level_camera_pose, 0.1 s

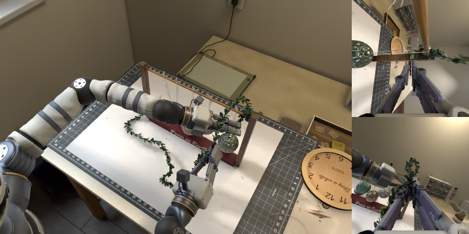R 100 645 385, 49 -1 87, 82 -35 -46, 6. L 183 716 513, 95 28 -10, 27 -95 -15, 6. Camera 975, 0 79 62, 100 0 0
R525661346549499587582465454006 L546679378595528490527405485006

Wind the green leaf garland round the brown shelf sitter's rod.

R524667342548498588583468454000 L546678379595528490527405486000
